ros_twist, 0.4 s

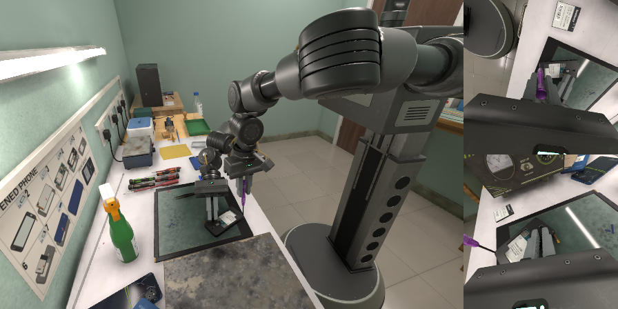R 618 155 29, 5 86 -51, 100 -5 0, 8. L 519 152 117, 0 0 -100, 96 29 0, 16. Camera 636 651 521, -14 -87 -48, -99 16 0

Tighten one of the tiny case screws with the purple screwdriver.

right_twist: {linear: {x: 0.000, y: 0.000, z: 0.000}, angular: {x: 0.00, y: 0.00, z: 0.00}}
right_gripper: {position: 0.009}
left_twist: {linear: {x: 0.003, y: -0.001, z: 0.000}, angular: {x: -0.01, y: 0.01, z: -2.23}}
left_gripper: {position: 0.000}
